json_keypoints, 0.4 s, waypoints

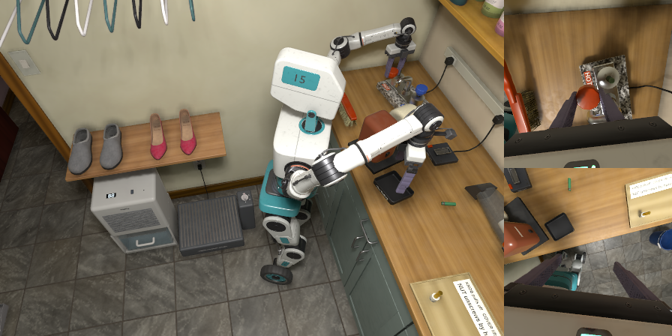R 387 -210 347, 0 0 -100, 0 -100 0, 128. L 418 579 146, 1 1 -100, 89 46 1, 50. Base. Camera 104 -977 1310, -17 57 -80, 97 23 -5
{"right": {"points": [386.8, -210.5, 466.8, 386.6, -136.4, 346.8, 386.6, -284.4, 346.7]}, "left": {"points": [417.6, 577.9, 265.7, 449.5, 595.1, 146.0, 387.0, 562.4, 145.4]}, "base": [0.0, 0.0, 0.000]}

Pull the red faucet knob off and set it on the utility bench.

{"right": {"points": [386.5, -210.5, 466.8, 386.4, -136.5, 346.8, 386.5, -284.5, 346.8]}, "left": {"points": [367.4, 491.9, 194.5, 397.7, 495.2, 74.5, 337.4, 487.9, 74.5]}}
